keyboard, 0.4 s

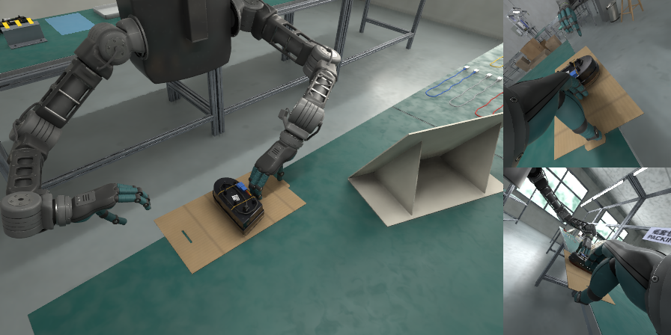R -278 626 559, 56 79 25, 73 -61 32, 64, tips 15 7 125, 21 87 126, 4 87 125, -12 88 122. L 52 673 704, -1 100 1, 79 0 61, 80, tips 15 1 125, 21 -94 125, 4 -95 125, -13 -95 122. Base. Camera 1492, 1 66 75, 100 -1 0

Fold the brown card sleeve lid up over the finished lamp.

R> a13 f79 s6 e2 l2 thumb 0 0 -1 L> d1 f5 x4 thumb 0 -4 0 index 0 3 1 middle 0 2 0
